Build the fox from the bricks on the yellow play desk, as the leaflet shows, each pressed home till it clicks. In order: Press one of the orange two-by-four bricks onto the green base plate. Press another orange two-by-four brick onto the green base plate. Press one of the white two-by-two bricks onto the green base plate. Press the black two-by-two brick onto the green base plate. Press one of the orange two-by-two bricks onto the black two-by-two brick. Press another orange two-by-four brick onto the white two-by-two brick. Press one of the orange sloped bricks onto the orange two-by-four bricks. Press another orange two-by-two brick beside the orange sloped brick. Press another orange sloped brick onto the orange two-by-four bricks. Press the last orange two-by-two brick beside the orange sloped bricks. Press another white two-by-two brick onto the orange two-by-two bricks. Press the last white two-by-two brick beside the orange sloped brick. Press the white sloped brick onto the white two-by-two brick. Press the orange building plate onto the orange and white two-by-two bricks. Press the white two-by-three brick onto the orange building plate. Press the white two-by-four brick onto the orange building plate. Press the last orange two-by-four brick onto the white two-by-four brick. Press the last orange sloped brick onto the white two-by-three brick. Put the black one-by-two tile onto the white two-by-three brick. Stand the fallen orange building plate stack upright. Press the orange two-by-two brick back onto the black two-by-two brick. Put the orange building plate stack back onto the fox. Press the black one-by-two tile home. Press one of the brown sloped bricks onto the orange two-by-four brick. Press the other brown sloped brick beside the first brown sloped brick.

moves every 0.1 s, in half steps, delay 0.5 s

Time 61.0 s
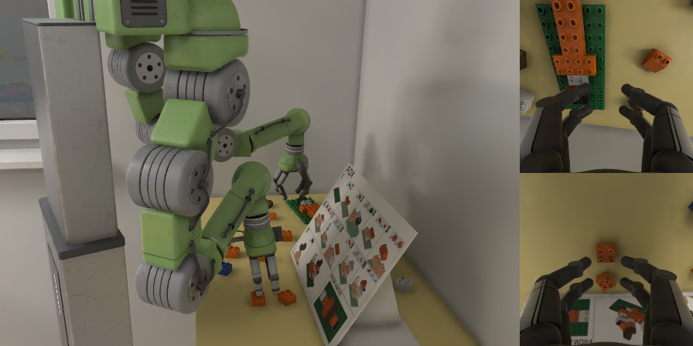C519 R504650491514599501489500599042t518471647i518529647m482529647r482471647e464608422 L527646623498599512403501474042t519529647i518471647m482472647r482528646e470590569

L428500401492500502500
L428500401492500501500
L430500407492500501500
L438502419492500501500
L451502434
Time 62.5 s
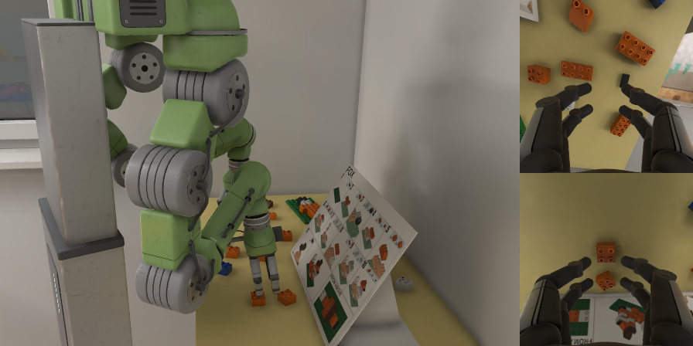C519 R504650491514599501489500599042t518471647i518529647m482529647r482471647e464608422 L487643567500600500403500474042t519529647i518471647m482471647r482528646e420595531

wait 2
R499504498
hold
R499506498
R499510498
R500516500502500499500
R500522500
R497524499
R497524499
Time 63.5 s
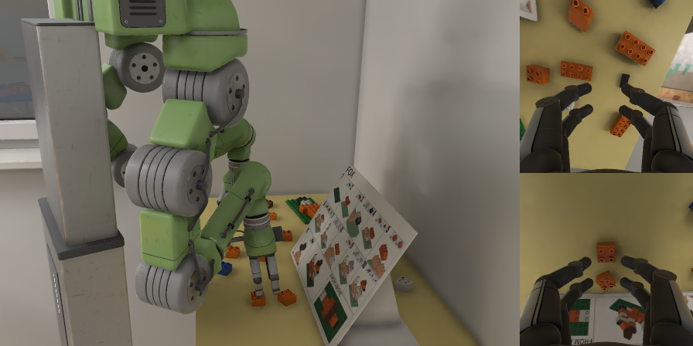C519 R504650491514599501489500599042t518471647i518529647m482529647r482471647e464608422 L486644567499600500403500474042t519529647i518471647m482471647r482528646e420595531

R499522498t500506500i500494500m500494500r500506500
R499518498t500511500i500489500m500489500r500511500
R498512501t500509500i500491500m500491500r500509500
R500508500t500508497i500487496m500487496r500513496
Rt500519491i500473487m500475488r500525488
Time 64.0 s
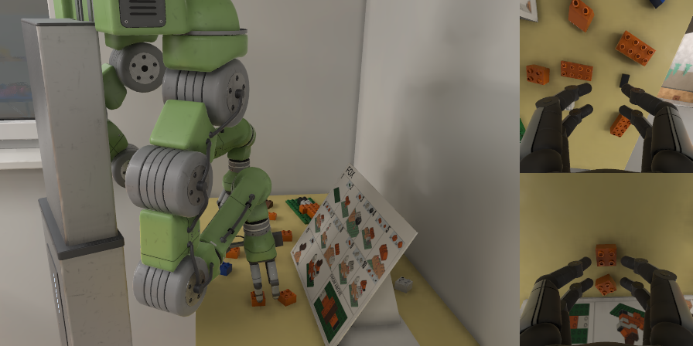C519 R504653490514599502489500599042t518471647i518529647m482529647r482471647e463608421 L486644567500600500403500474042t519529647i518471647m482471647r482528646e420595531

Rt500529485i500460477m500464479r500536479
Rt500530485i500459476
Rt500531484i500457475m500475485r500525485
hold
hold
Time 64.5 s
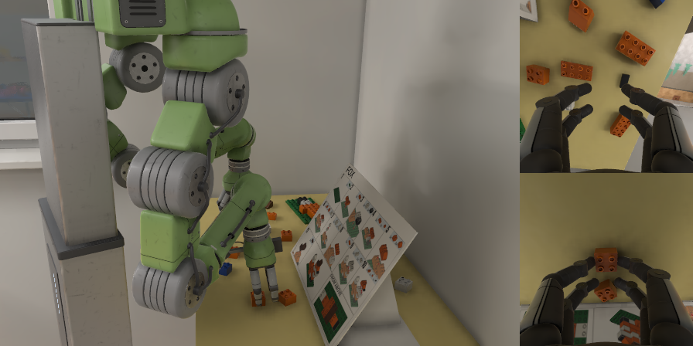C519 R504656491514599502489499599027t518479647i518522647m482518646r482482646e463609420 L486644567500600500403500474042t519529647i518471647m482471647r482528646e420595531

R498500501
R500494500
R503480501
R507466508499498503500
R520462523498492507500
R533462538497486511500
R543470547497484516500
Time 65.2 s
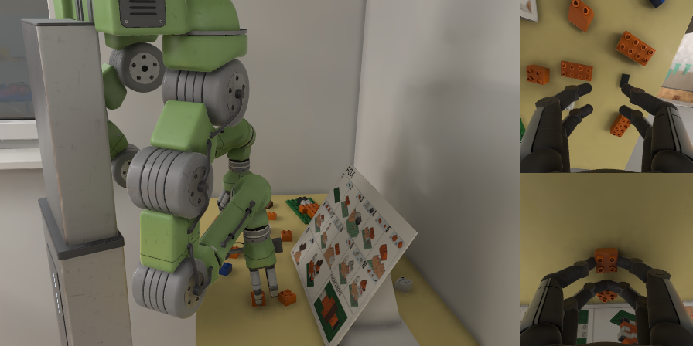C519 R504656491514599502489500599025t518480646i518521646m482505641r482495641e463609420 L486644567500600500403500474042t519529647i518471647m482471647r482528646e420595531

R543480547497484516500
R529492532497488509500
R513498515499492504500
R503502503
hold
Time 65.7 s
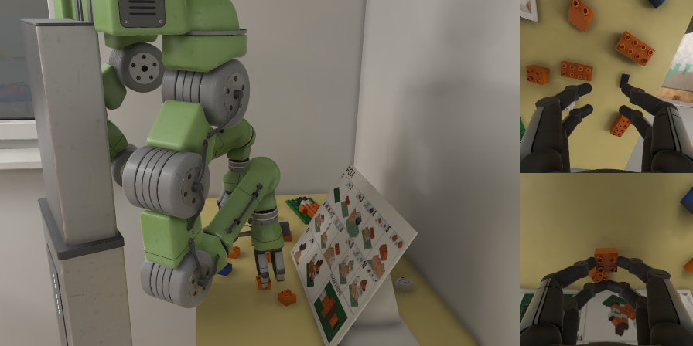C519 R508647495509600502483500599025t518480646i518521646m482505641r482495641e466609430 L486644567500600500403500474042t519529647i518471647m482471647r482528646e420595531

hold
hold
B500501500
Re500476500 B503506500
B508516500
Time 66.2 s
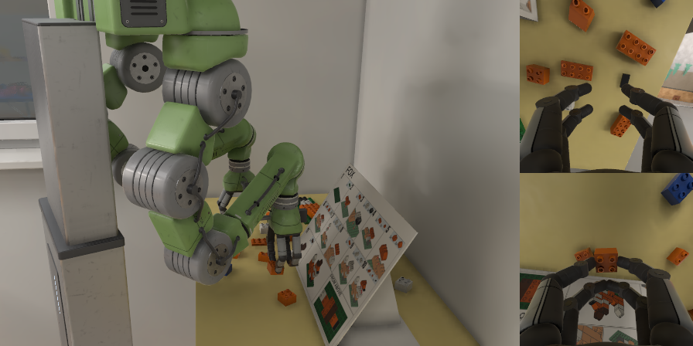C519 R514643503500600500474500597025t518480646i518521646m482505641r482495641e472607443 L486644568499600500403500474042t519529647i518471647m482471647r482528646e420595531

B513528500
B517539500
B521547501
B524553501
B525556501
